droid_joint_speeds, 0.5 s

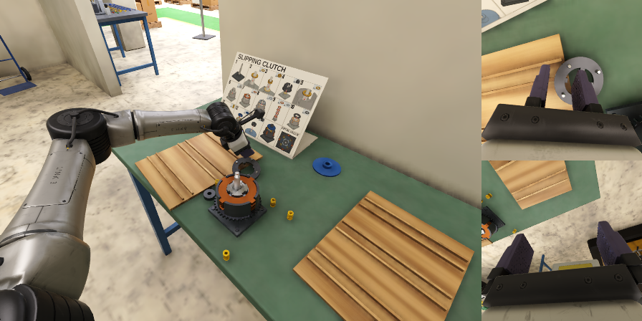R joints 128 7 -104 66 -52 99 -123, 534 1 392, 0 0 -100, 0 -100 0, 94. L joints 104 81 -113 89 -98 50 -5, 541 599 82, 53 6 -84, -22 -95 -21, 34. Torso joints 261. Base. Camera 203 72 569, 39 65 -65, 86 -52 0

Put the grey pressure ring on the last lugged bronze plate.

[0.00, 0.00, 0.00, 0.00, 0.00, 0.00, 0.00, 0.00, -0.06, -0.01, -0.02, -0.02, 0.00, -0.08, -0.04, 0.64, 0.000, 0.000, 0.000, 0.000]
